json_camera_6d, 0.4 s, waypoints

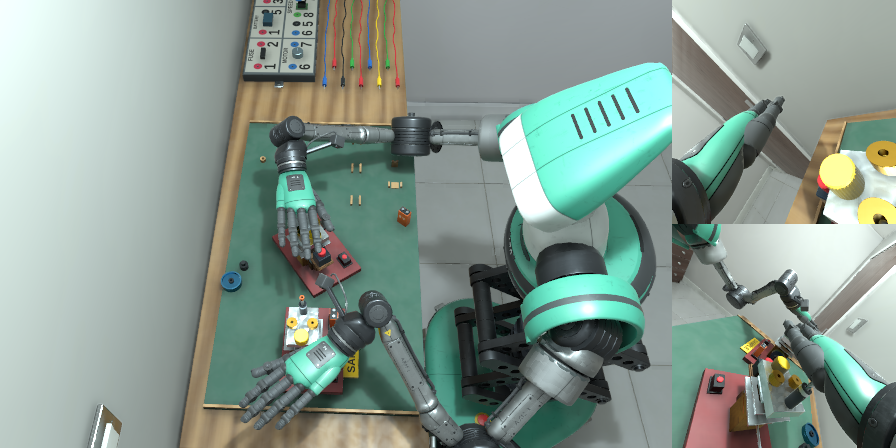R -57 27 1232, 8 88 46, 14 45 -88, 30, tips 56 104 74, 26 144 96, 4 154 102, -18 144 97, -40 123 85. L -86 299 1048, -36 75 56, 69 -19 70, 29, tips 55 -104 74, 26 -143 97, 4 -153 102, -18 -145 97, -40 -122 85. Base. Camera 1157, 0 -57 -82
{"right": {"position": [-0.057, 0.027, 1.232], "rotation": [0.987, -0.132, 0.090, 0.140, 0.449, -0.882], "gripper": 0.030, "thumb": [0.056, 0.104, 0.074], "index": [0.026, 0.144, 0.096], "middle": [0.004, 0.154, 0.102], "ring": [-0.018, 0.144, 0.097], "little": [-0.040, 0.123, 0.085]}, "left": {"position": [-0.086, 0.299, 1.048], "rotation": [-0.631, -0.637, 0.444, 0.687, -0.192, 0.700], "gripper": 0.029, "thumb": [0.055, -0.104, 0.074], "index": [0.026, -0.143, 0.097], "middle": [0.004, -0.153, 0.102], "ring": [-0.018, -0.145, 0.097], "little": [-0.040, -0.122, 0.085]}, "base": [0.000, 0.000, 0.000]}

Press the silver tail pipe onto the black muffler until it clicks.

{"right": {"position": [-0.058, 0.032, 1.240], "rotation": [0.987, -0.133, 0.089, 0.140, 0.449, -0.882], "gripper": 0.030, "thumb": [0.055, 0.104, 0.074], "index": [0.026, 0.144, 0.096], "middle": [0.005, 0.153, 0.102], "ring": [-0.018, 0.144, 0.097], "little": [-0.039, 0.122, 0.086]}, "left": {"position": [-0.086, 0.298, 1.048], "rotation": [-0.631, -0.637, 0.444, 0.687, -0.192, 0.700], "gripper": 0.029, "thumb": [0.055, -0.104, 0.074], "index": [0.026, -0.143, 0.097], "middle": [0.004, -0.153, 0.102], "ring": [-0.018, -0.145, 0.097], "little": [-0.040, -0.122, 0.085]}, "base": [0.000, 0.000, 0.000]}
